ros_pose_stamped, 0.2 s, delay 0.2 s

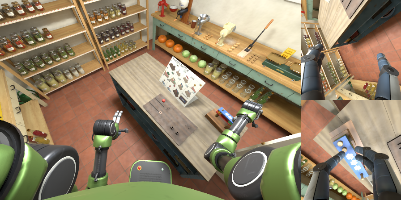R 456 -614 197, 0 0 -100, -19 98 0, 24, tips 0 -23 148, 12 18 146, -12 18 146. L 371 220 271, 69 0 -72, -72 0 -69, 126, tips 0 75 145, 12 -74 147, -12 -74 147. Base. Camera 103 1 987, 54 3 -84, 6 -100 0
right_pose: {position: {x: 0.4558, y: -0.6137, z: 0.1974}, orientation: {x: 0.096, y: -0.995, z: 0.000, w: 0.001}}
right_gripper: {position: 0.0236}
right_thumb: {thumb_x: 0.0000, thumb_y: -0.0227, thumb_z: 0.1475}
right_index: {index_x: 0.0115, index_y: 0.0180, index_z: 0.1465}
right_middle: {middle_x: -0.0115, middle_y: 0.0179, middle_z: 0.1464}
left_pose: {position: {x: 0.3711, y: 0.2196, z: 0.2706}, orientation: {x: -0.656, y: 0.656, z: -0.264, w: 0.266}}
left_gripper: {position: 0.1261}
left_thumb: {thumb_x: 0.0000, thumb_y: 0.0752, thumb_z: 0.1454}
left_index: {index_x: 0.0115, index_y: -0.0740, index_z: 0.1466}
left_middle: {middle_x: -0.0115, middle_y: -0.0740, middle_z: 0.1466}
base: {forward: 0.0000, left: 0.0000, turn_left: 0.000}

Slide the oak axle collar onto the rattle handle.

right_pose: {position: {x: 0.4547, y: -0.6131, z: 0.2047}, orientation: {x: 0.096, y: -0.995, z: -0.002, w: 0.001}}
right_gripper: {position: 0.0206}
right_thumb: {thumb_x: 0.0000, thumb_y: -0.0195, thumb_z: 0.1454}
right_index: {index_x: 0.0115, index_y: 0.0181, index_z: 0.1464}
right_middle: {middle_x: -0.0115, middle_y: 0.0175, middle_z: 0.1465}
left_pose: {position: {x: 0.3703, y: 0.2205, z: 0.2707}, orientation: {x: -0.656, y: 0.655, z: -0.265, w: 0.265}}
left_index: {index_x: 0.0115, index_y: -0.0741, index_z: 0.1465}
left_middle: {middle_x: -0.0115, middle_y: -0.0741, middle_z: 0.1465}
base: {forward: 0.0000, left: -0.0001, turn_left: 0.000}
